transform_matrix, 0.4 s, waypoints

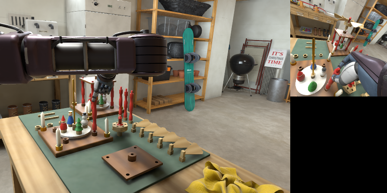R 484 -137 185, -13 33 -94, 94 33 -1, 6, tips 13 25 104, 13 51 105, 5 37 55, -9 35 48, -18 35 44. Base. Camera -209 -584 422, 91 32 -26, 34 -94 6
matrix: -0.309 0.943 -0.125 0.484 0.884 0.333 0.327 -0.137 0.350 -0.010 -0.937 0.185; gripper: 0.006; thumb: 0.013 0.025 0.104; index: 0.013 0.051 0.105; middle: 0.005 0.037 0.055; ring: -0.009 0.035 0.048; little: -0.018 0.035 0.044
base: 0.000 0.000 0.000

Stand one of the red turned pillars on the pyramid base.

matrix: -0.308 0.943 -0.124 0.484 0.885 0.332 0.326 -0.137 0.349 -0.009 -0.937 0.176; gripper: 0.000; thumb: 0.015 0.033 0.102; index: 0.014 0.043 0.103; middle: 0.005 0.037 0.054; ring: -0.009 0.036 0.048; little: -0.018 0.034 0.044
